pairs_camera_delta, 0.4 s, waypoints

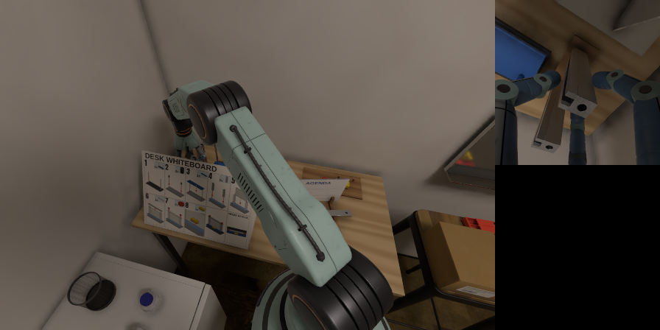R -229 -20 905, 0 66 75, -97 -19 18, 39, tips 0 -29 146, 23 13 146, -23 14 146. Base. Camera 805, 0 -66 -75

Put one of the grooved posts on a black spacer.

position x=+0 y=+9 z=+11 rotation rx=+0.2 ry=-0.1 rz=+0.1 grip=+5 thumb thumb_x=+0 thumb_y=-1 thumb_z=+1 index index_x=+3 index_y=+1 index_z=+1 middle middle_x=-2 middle_y=+1 middle_z=+1 | base forward=+0 left=+0 turn_left=+0.0
